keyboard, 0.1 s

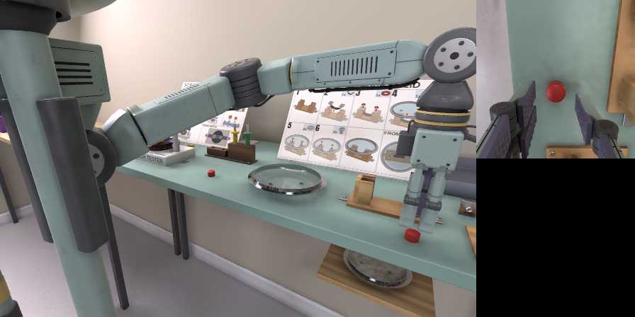R 302 221 367, 0 100 1, 56 0 83, 38. Base. Camera 274, 0 31 95, 100 2 0

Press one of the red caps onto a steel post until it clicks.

-
